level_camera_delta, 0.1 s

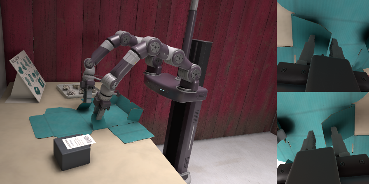R -253 474 1201, 6 93 -35, -51 33 79, 38. L -165 492 1066, -27 93 24, -50 -35 79, 36. Base. Camera 551, 3 30 95, 99 -11 0

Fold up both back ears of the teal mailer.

R510527482502498495499 L493526509504503495501 B500500500
